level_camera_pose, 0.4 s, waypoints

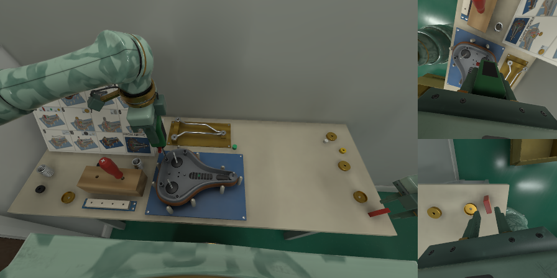R 529 549 126, 0 100 0, 17 1 -98, 32. L -142 387 284, 0 100 0, -9 0 100, 42. Base. Camera 616, 0 83 56, 100 0 0
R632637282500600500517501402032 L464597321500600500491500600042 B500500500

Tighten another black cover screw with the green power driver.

R632637282499600500517501401032 L464599321500600500492500600031
